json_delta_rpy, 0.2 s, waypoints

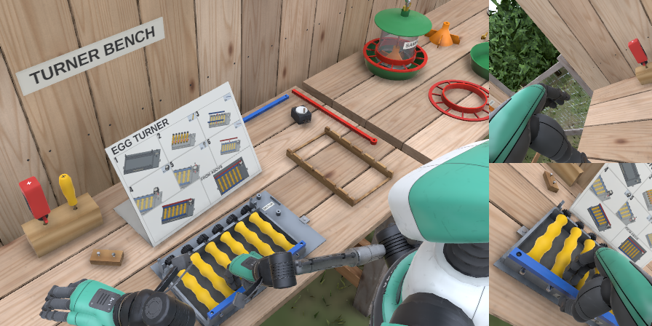R 415 -21 51, 2 -3 -100, 96 -29 3, 25, tips 15 27 124, 24 67 125, 6 66 125, -10 41 63, -22 40 57. L 536 303 321, 42 8 -90, -89 -15 -43, 96, tips 15 12 123, 21 -106 124, 4 -106 125, -13 -107 122, -28 -104 102. Base. Camera 81 558 1123, 36 -62 -70, -86 -51 1

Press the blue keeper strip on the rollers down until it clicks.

{"right": {"position": {"x": 0.1, "y": 0.1, "z": 5.2}, "rotation": {"roll": 0.3, "pitch": -0.2, "yaw": -0.2}, "grip": 0.25, "thumb": {"thumb_x": 0.0, "thumb_y": 0.1, "thumb_z": 0.0}, "index": {"index_x": -0.1, "index_y": -0.3, "index_z": 0.0}, "middle": {"middle_x": 0.0, "middle_y": -0.3, "middle_z": 0.1}, "ring": {"ring_x": 0.0, "ring_y": 0.0, "ring_z": 1.9}, "little": {"little_x": 0.3, "little_y": 0.0, "little_z": 0.9}}, "left": {"position": {"x": -0.1, "y": 0.2, "z": 0.1}, "rotation": {"roll": -0.1, "pitch": 0.5, "yaw": 0.1}, "thumb": {"thumb_x": -0.1, "thumb_y": 0.0, "thumb_z": 0.0}}, "base": {"forward": 0.4, "left": -0.4, "turn_left": 0.0}}
